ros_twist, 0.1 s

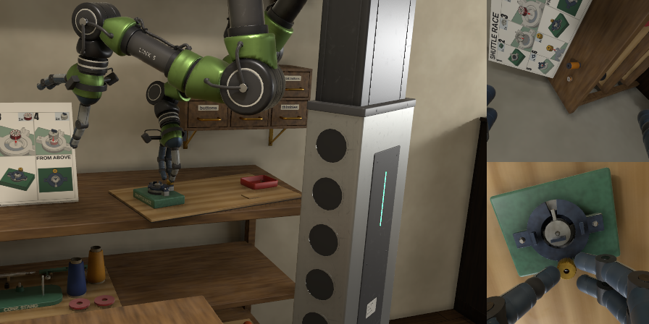R 522 -116 80, 1 1 -100, 92 -40 1, 13, tips 0 -16 145, 12 15 146, -12 15 146. L 451 300 310, 77 0 -64, -64 0 -77, 126, tips 0 75 145, 12 -74 147, -12 -74 147. Base. Camera -605 1052 512, 58 -78 -23, -80 -60 5

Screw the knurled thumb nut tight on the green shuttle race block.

right_twist: {linear: {x: 0.009, y: -0.003, z: -0.007}, angular: {x: 0.01, y: -0.05, z: 2.08}}
right_gripper: {position: 0.013}
right_thumb: {thumb_x: 0.000, thumb_y: 0.000, thumb_z: 0.000}
right_index: {index_x: 0.000, index_y: 0.000, index_z: 0.000}
right_middle: {middle_x: 0.000, middle_y: 0.000, middle_z: 0.000}
left_twist: {linear: {x: 0.000, y: 0.000, z: 0.000}, angular: {x: 0.00, y: 0.00, z: 0.00}}
left_gripper: {position: 0.126}
left_thumb: {thumb_x: 0.000, thumb_y: 0.000, thumb_z: 0.000}
left_index: {index_x: 0.000, index_y: 0.000, index_z: 0.000}
left_middle: {middle_x: 0.000, middle_y: 0.000, middle_z: 0.000}
cmd_vel: {linear: {x: 0.000, y: 0.000}, angular: {z: 0.00}}
